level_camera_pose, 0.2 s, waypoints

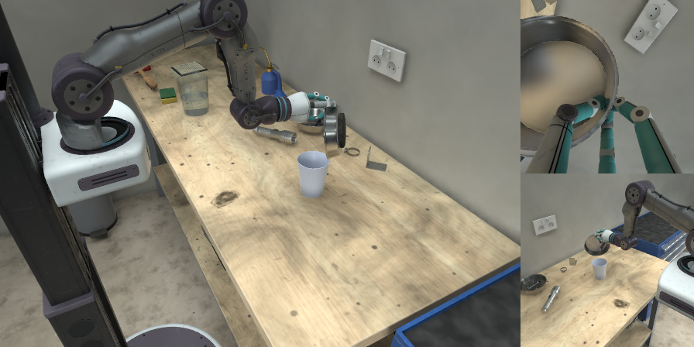R 164 438 895, 91 14 38, 12 -99 9, 0, tips 0 -9 123, 2 1 121, -4 3 121. Camera 711, -2 58 81, 100 3 0
R541609474591514538512401509000t500500500i500500500m500500500

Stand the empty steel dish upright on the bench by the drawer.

R541608472592515536515401503033t500525482i474485472m526485474
